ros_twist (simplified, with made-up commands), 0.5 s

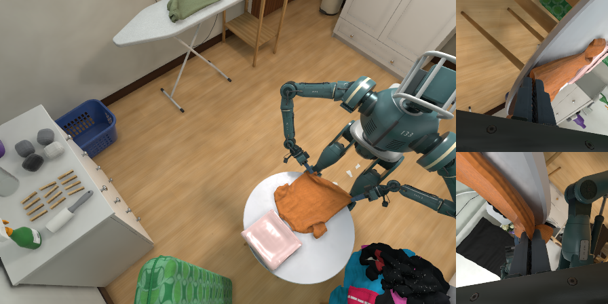R 295 -140 743, 0 90 -43, -57 -35 -74, 2. L 257 126 743, 67 -42 -61, 70 9 71, 3. Base. Camera 1094 -39 2134, -34 -33 -88, -73 68 2

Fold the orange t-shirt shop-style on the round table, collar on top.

right_twist: {linear: {x: 0.018, y: 0.003, z: 0.000}, angular: {x: 0.00, y: 0.00, z: 0.00}}
right_gripper: {position: 0.000}
left_twist: {linear: {x: 0.021, y: 0.004, z: -0.001}, angular: {x: 0.00, y: 0.00, z: 0.00}}
left_gripper: {position: 0.005}
cmd_vel: {linear: {x: -0.016, y: -0.003}, angular: {z: 0.000}}
